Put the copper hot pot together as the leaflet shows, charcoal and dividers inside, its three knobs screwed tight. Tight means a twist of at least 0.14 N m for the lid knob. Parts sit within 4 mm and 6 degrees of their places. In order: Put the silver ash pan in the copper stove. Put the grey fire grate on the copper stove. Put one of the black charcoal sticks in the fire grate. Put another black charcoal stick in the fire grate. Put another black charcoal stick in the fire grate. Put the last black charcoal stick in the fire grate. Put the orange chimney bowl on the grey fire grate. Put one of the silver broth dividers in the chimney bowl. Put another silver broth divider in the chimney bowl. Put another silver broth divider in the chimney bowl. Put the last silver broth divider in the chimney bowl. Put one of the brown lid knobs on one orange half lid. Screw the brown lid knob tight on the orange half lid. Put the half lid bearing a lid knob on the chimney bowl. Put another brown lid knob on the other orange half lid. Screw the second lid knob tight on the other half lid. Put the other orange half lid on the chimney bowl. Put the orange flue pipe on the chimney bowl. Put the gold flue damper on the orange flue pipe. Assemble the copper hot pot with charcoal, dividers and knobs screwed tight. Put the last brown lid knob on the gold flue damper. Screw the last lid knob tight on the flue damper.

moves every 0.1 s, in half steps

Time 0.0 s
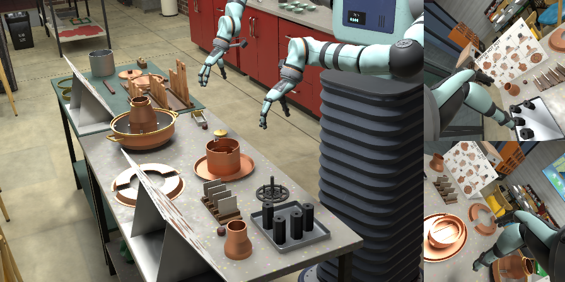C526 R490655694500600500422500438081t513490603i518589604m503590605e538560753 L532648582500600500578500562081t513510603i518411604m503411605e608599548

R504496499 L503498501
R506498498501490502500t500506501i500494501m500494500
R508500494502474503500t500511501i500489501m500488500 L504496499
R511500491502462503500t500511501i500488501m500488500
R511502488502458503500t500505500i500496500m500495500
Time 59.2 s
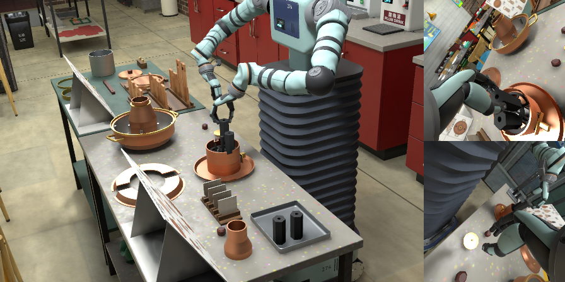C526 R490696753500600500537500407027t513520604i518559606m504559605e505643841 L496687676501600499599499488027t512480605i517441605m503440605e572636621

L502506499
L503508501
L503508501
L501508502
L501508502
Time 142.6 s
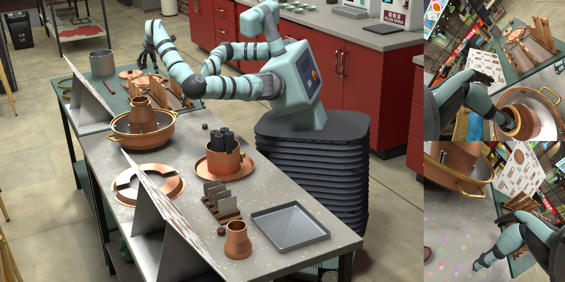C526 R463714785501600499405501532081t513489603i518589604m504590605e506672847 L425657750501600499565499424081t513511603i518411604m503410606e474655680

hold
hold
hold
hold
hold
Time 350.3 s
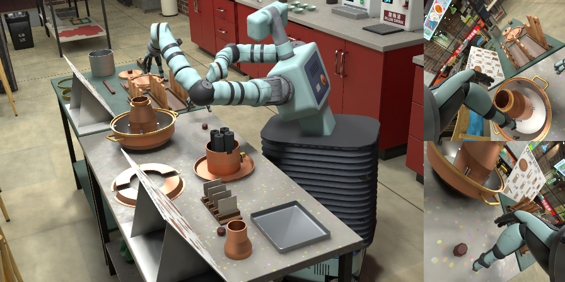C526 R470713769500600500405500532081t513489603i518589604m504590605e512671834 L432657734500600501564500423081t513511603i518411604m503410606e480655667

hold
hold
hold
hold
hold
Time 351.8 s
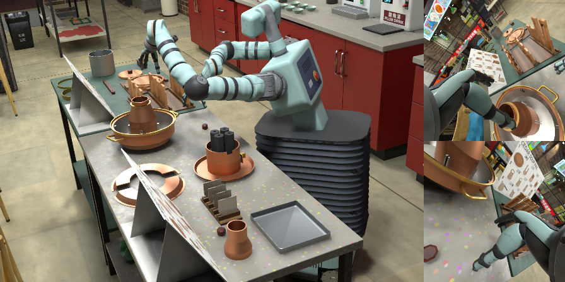C526 R465712781500600500405500532081t513489603i518589604m504590605e507671847 L427657746500600501565501424081t513511603i518411604m503410606e475655679

hold
hold
hold
hold
hold
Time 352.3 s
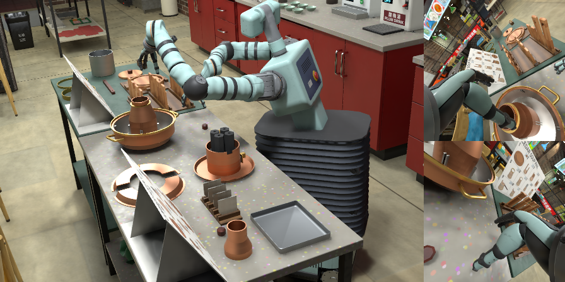C526 R465713782500600500405500532081t513489603i518589604m504590605e507671847 L426657747500600501565500424081t513511603i518411604m503410606e475655680

hold
hold
hold
hold
hold
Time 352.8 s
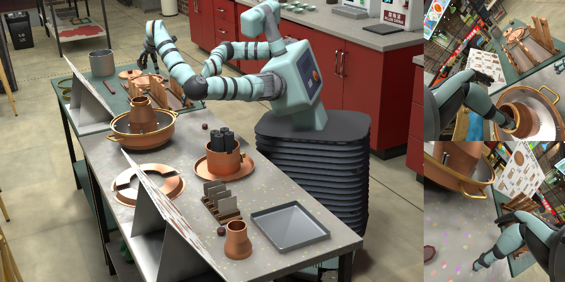C526 R465713782500600500405500532081t513489603i518589604m504590605e507672847 L426657747501600501565500424081t513511603i518411604m503410606e475655680

hold
hold
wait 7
B497503500
B489512499
B481522499
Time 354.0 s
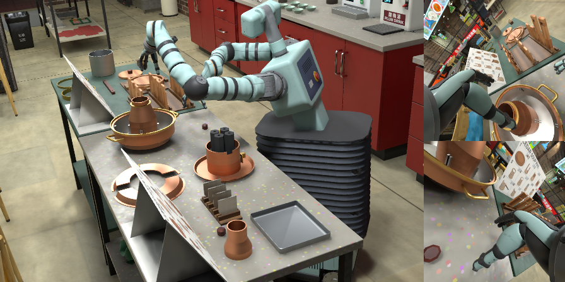C526 R466714779500600499405501532081t513489603i518589604m504590605e508671844 L427658745501600500565499424081t513511603i518411604m503410606e476655677

B477526499
B480523499
B489513499
hold
hold
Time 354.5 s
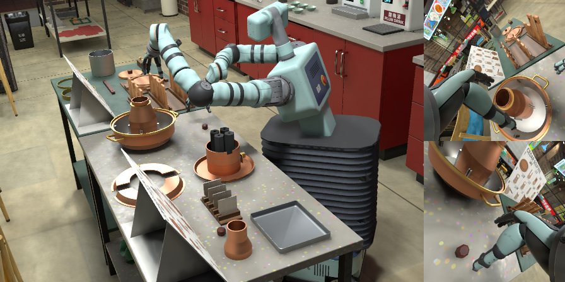C526 R470713768500600500405500532081t513489603i518589604m504590605e512672834 L431657733501600501564500424081t513511603i518411604m503410606e479655666

hold
hold
hold
hold
hold
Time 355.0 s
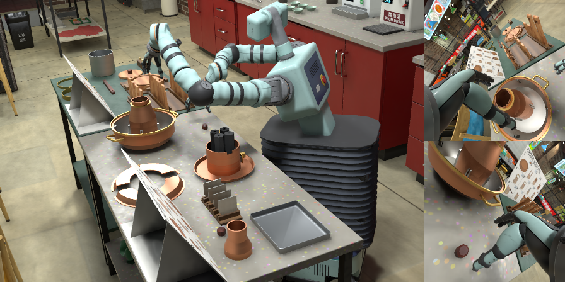C526 R470713768500600500405500532081t513489603i518589604m504590605e512671833 L431657733500600501564500423081t513511603i518411604m503410606e480655666

hold
hold
hold
hold
hold
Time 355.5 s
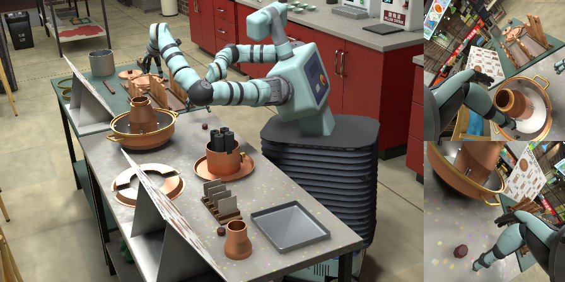C526 R470713768500600500405500532081t513489603i518589604m504590605e512671833 L431657733500600501564500423081t513511603i518411604m503410606e479655666

B501499500
B507492500
B517482500
B524476500
B523476500
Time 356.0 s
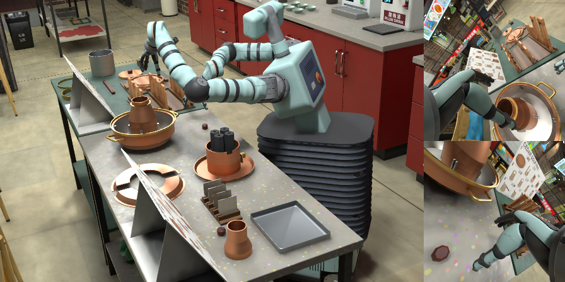C526 R465713780500600500405500532081t513489603i518589604m504590605e509672842 L426657745501600500564500423081t513511603i518411604m503410606e476655675

R501498502 B515484500
hold
hold
hold
hold
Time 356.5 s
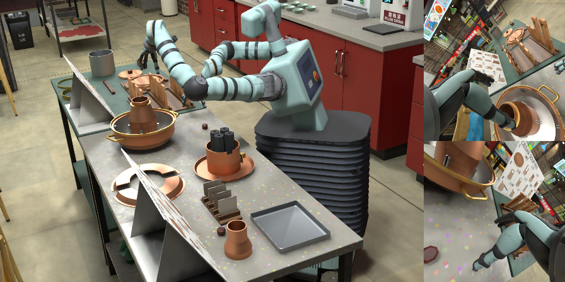C526 R465713781500600500405500532081t513489603i518589604m504590605e507671847 L426657746500600501564501424081t513511603i518411604m503410606e475655679

hold
hold
hold
hold
hold
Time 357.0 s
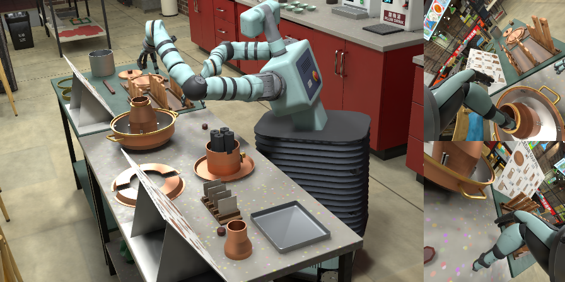C526 R464713782500600500405500532081t513489603i518589604m504590605e507671847 L426657747500600501564500423081t513511603i518411604m503410606e474655680

hold
hold
hold
hold
hold
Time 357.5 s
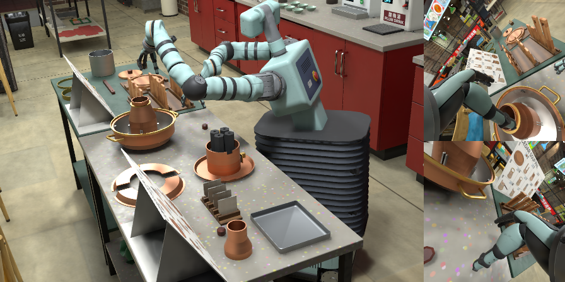C526 R464713782500600500405500532081t513489603i518589604m504590605e507672847 L425657747501600501564500423081t513511603i518411604m503410606e474655680

hold
hold
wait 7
B494506500
B485517500
B479525500
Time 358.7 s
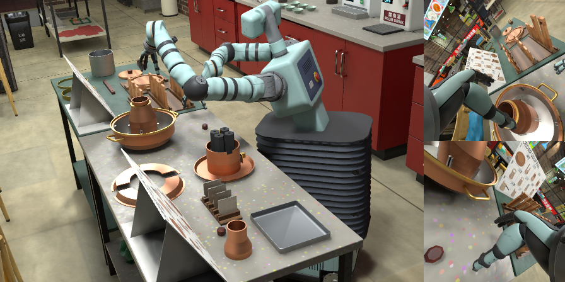C526 R466713777500600499405500532081t513489603i518589604m504590605e508671843 L427657743501600500564499423081t513511603i518411604m503410606e476655675

B478525501
B484518501
hold
hold
hold
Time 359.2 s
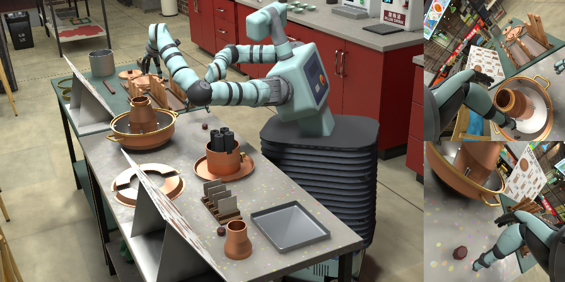C526 R468714769500600499405501532081t513489603i518589604m504590605e511672834 L430658735501600500564499424081t513511603i518411604m503410606e478655666

hold
hold
hold
hold
hold
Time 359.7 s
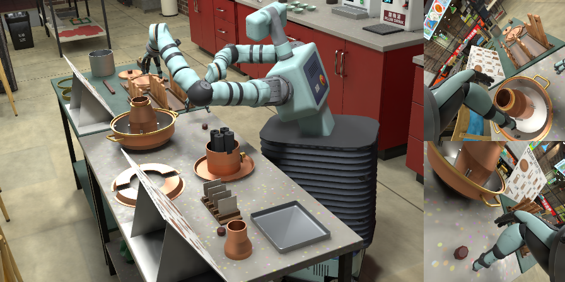C526 R469713768500600500405500532081t513489603i518589604m504590605e511672833 L430657733500600501565500424081t513511603i518411604m503410606e479655666

hold
hold
hold
hold
hold
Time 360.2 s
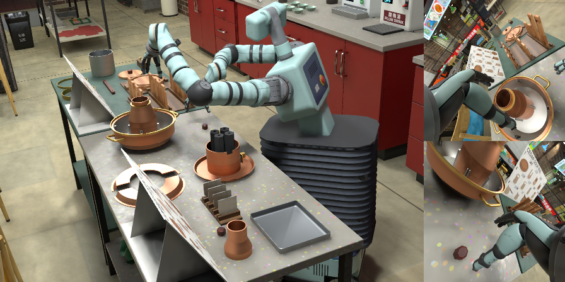C526 R469713768500600500405500532081t513489603i518589604m504590605e511672833 L430657733501600501564500424081t513511603i518411604m503410606e479655666

B505495500
B514485501
B522476502
B523474501
B518479500
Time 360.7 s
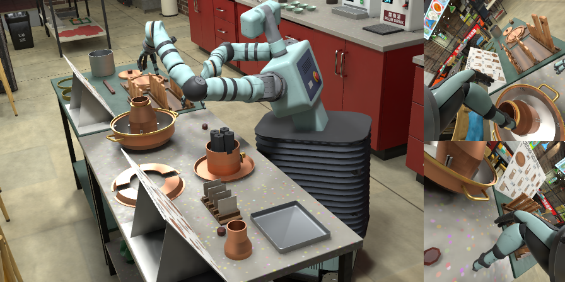C526 R464714782500600499405501532081t513489603i518589604m504590605e507672845 L425658748501600500565499424081t513511603i518411604m503410606e475655677

B509490500
hold
hold
hold
hold
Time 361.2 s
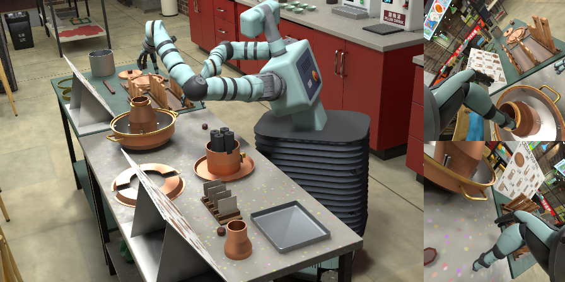C526 R464713782500600500405500532081t513489603i518589604m504590605e506671847 L425657746500600501565500424081t513511603i518411604m503410606e474655679

hold
hold
hold
hold
hold
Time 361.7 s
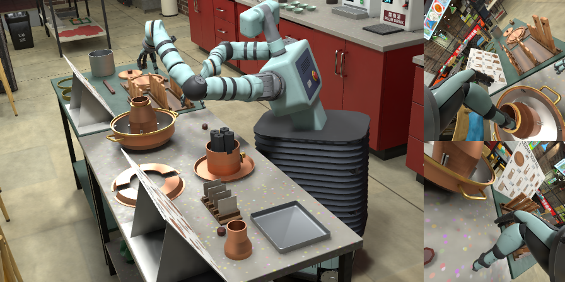C526 R464713782500600500405500532081t513489603i518589604m504590605e506672847 L425657747500600501565500424081t513511603i518411604m503410606e474655680

hold
hold
hold
hold
hold
hold
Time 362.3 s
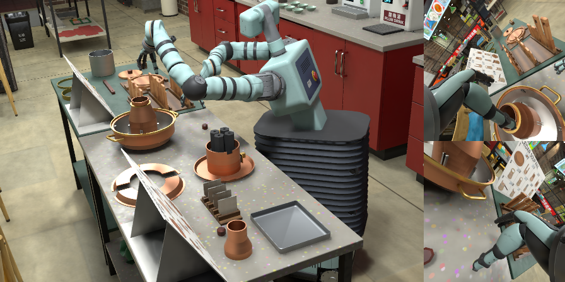C526 R464713782500600500405500532081t513489603i518589604m504590605e506672847 L425657747501600501565500424081t513511603i518411604m503410606e474655680

hold
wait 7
B496505500
B487514500
B478523499
B475527499
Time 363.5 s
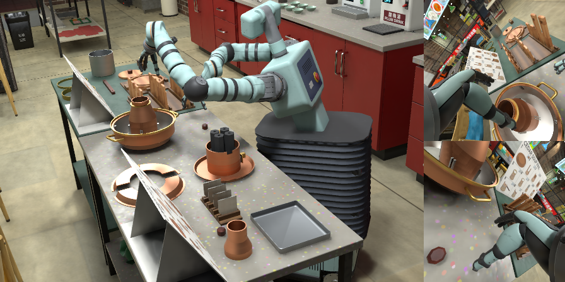C526 R466713776500600499405500532081t513489603i518589604m504590605e508671840 L427657741501600500565500424081t513511603i518411604m503410606e477655672

B479523499
B488513500
hold
hold
hold
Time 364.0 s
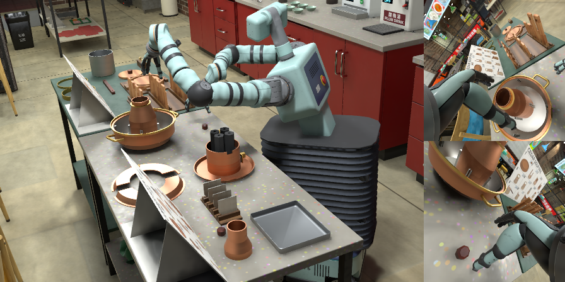C526 R469714768500600499405501532081t513489603i518589604m504590605e512672833 L430658733501600500565499424081t513511603i518411604m503410606e479655665

hold
hold
hold
hold
hold
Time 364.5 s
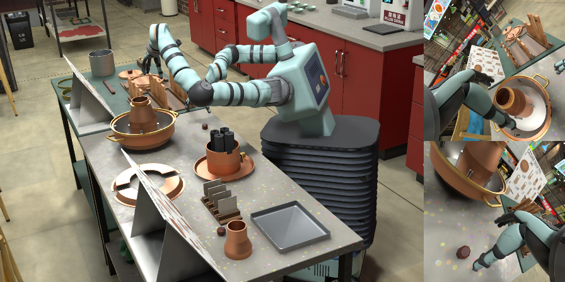C526 R469713767500600500405500532081t513489603i518589604m504590605e512672832 L431657732501600501565500424081t513511603i518411604m503410606e480655665

hold
hold
hold
hold
B501499500
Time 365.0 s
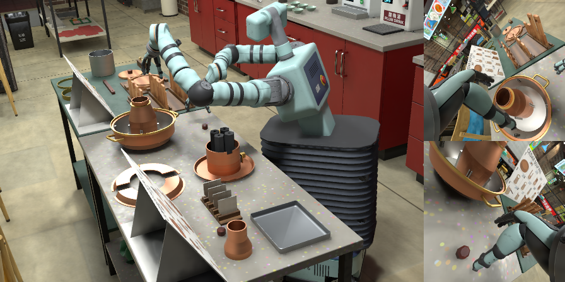C526 R469713767500600500405500532081t513489603i518589604m504590605e512672832 L431657732501600501565500424081t513511603i518411604m503410606e480655665

B509491500
B519481500
B525475500
B525476499
B517484499
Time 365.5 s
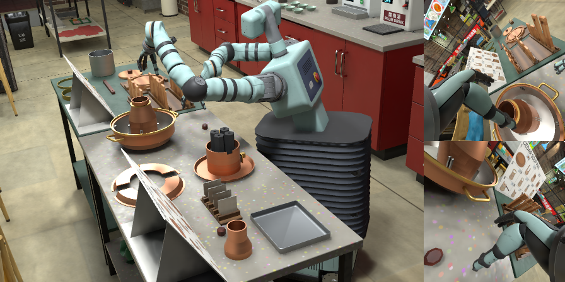C526 R463714781500600499405501532081t513489603i518589604m504590605e506672845 L425658747501600500564499424081t513511603i518411604m503410606e474655678

hold
hold
hold
hold
hold
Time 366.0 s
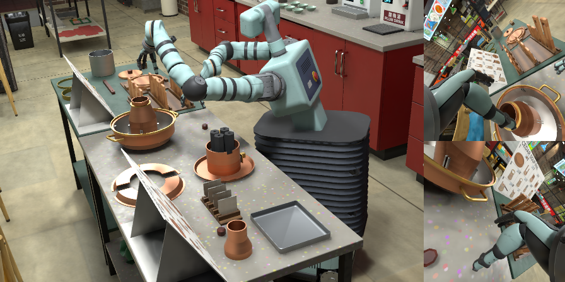C526 R464713781500600500405500532081t513489603i518589604m504590605e505672847 L425657746500600501565500424081t513511603i518411604m503410606e473655679

hold
hold
hold
hold
hold
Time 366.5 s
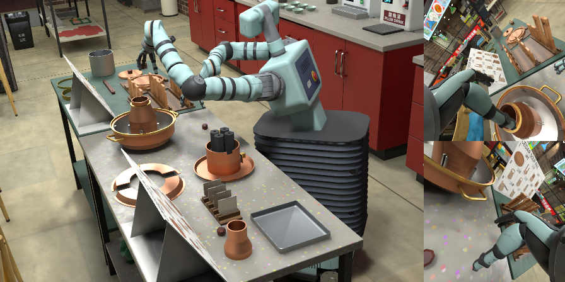C526 R463713782500600500405500532081t513489603i518589604m504590605e505672847 L425657747500600501564500424081t513511603i518411604m503410606e473655679

hold
hold
hold
hold
hold
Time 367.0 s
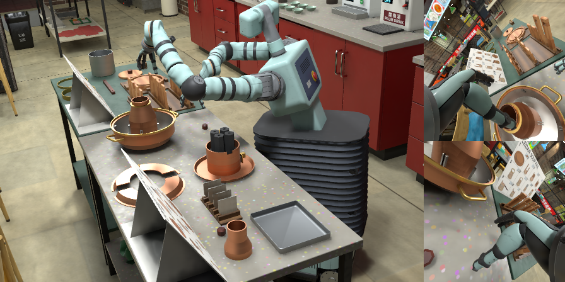C526 R463713782500600500405500532081t513489603i518589604m504590605e505672847 L424657747501600501564500424081t513511603i518411604m503410606e473655679

hold
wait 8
B499501500
B492507500
B482516501
B475523501
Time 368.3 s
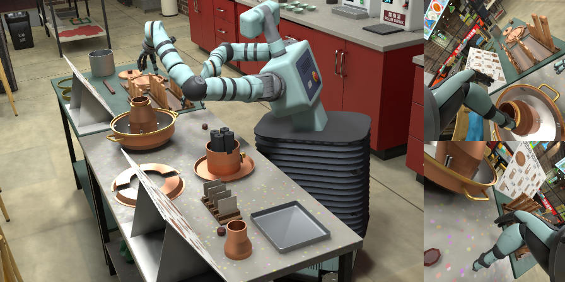C526 R465714778500600499405501532081t513489603i518589604m504590605e508671842 L426658744501600500565499424081t513511603i518411604m503410606e476655674

B476522501
B484515501
hold
hold
hold
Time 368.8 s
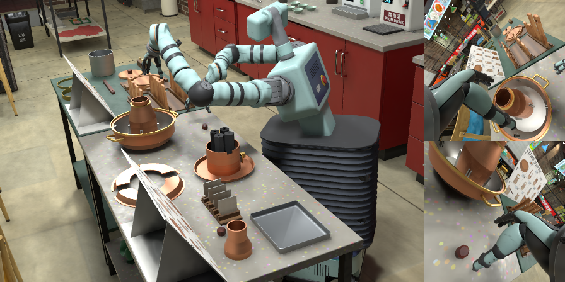C526 R469714769500600500405500532081t513489603i518589604m504590605e512672834 L430658734501600500565500424081t513511603i518411604m503410606e479655666

hold
hold
hold
hold
hold
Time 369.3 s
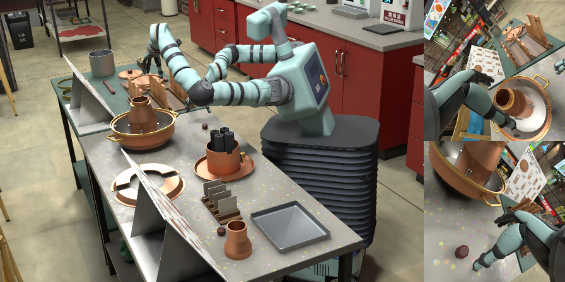C526 R469713768500600500405500532081t513489603i518589604m504590605e511672833 L431657733500600501565500424081t513511603i518411604m503410606e480655666

hold
hold
hold
hold
hold
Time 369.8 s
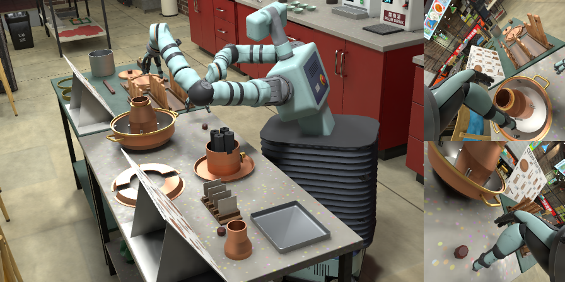C526 R469713768500600500405500532081t513489603i518589604m504590605e511672833 L431657733500600501565500424081t513511603i518411604m503410606e480655666

B504496500
B514486499
B523477499
B526475499
B521480499
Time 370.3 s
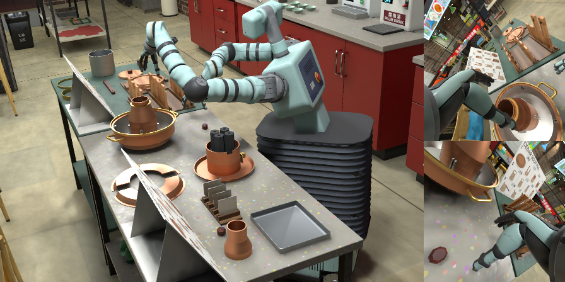C526 R464714780500600499405500532081t513489603i518589604m504590605e507672845 L426658746501600500565500424081t513511603i518411604m503410606e474655678

B511490499
hold
hold
hold
hold
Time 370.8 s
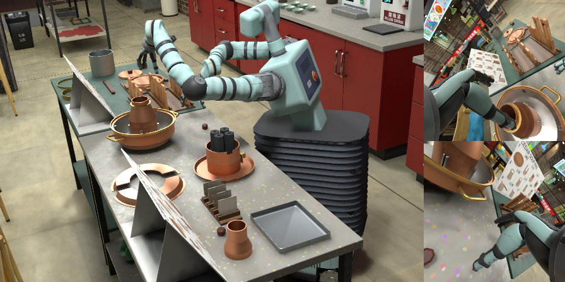C526 R464713782500600500405500532081t513489603i518589604m504590605e505671847 L425657747500600501564501424081t513511603i518411604m503410606e473655680

hold
hold
hold
hold
hold
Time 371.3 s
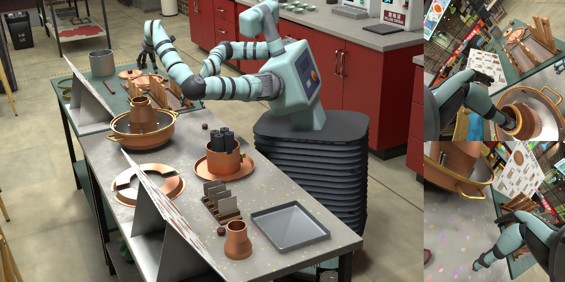C526 R463713783500600500405500532081t513489603i518589604m504590605e505672848 L424657748500600501564500424081t513511603i518411604m503410606e473655680

hold
hold
hold
hold
hold
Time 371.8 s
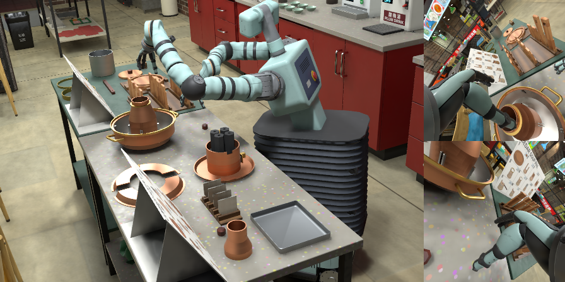C526 R463713783500600500405500532081t513489603i518589604m504590605e505672848 L424657748501600501564500424081t513511603i518411604m503410606e473655680

hold
hold
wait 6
B498502500
B490509500
B479518500
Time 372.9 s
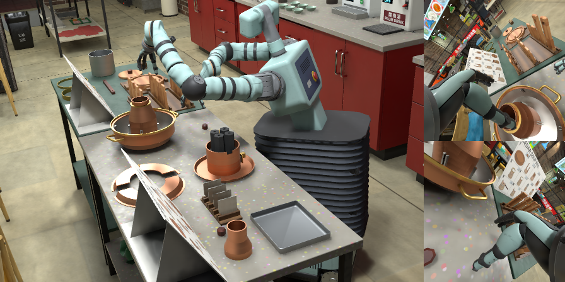C526 R464714781500600499405501532081t513489603i518589604m504590605e506672845 L425658746501600500564499423081t513511603i518411604m503410606e474655678

B473523500
B475521500
B484514501
hold
hold
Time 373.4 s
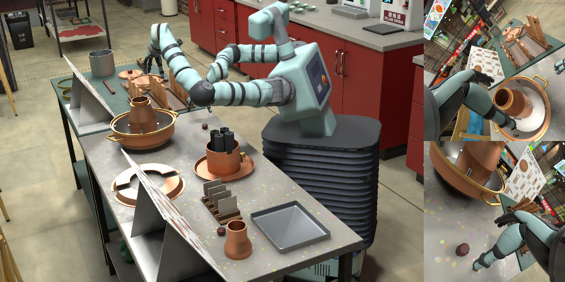C526 R470713768500600500405500532081t513489603i518589604m504590605e513672834 L431657733501600501565500424081t513511603i518411604m503410606e480655667

hold
hold
hold
hold
hold
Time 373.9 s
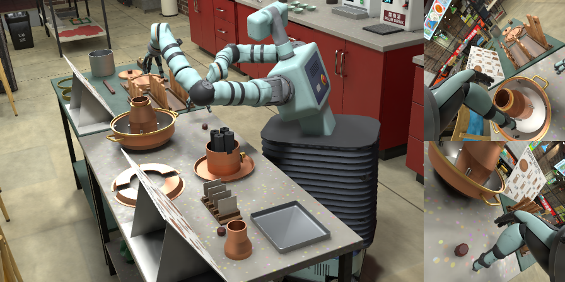C526 R470713768500600500405500532081t513489603i518589604m504590605e512671833 L432657733500600501565500424081t513511603i518411604m503410606e480655666

hold
hold
hold
hold
hold
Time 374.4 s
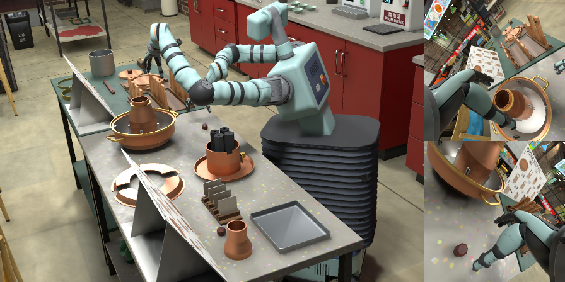C526 R470713769500600500405500532081t513489603i518589604m504590605e512672834 L431657734500600501565500424081t513511603i518411604m503410606e480655666

hold
B504496500
B513486500
B521477500
B523475500
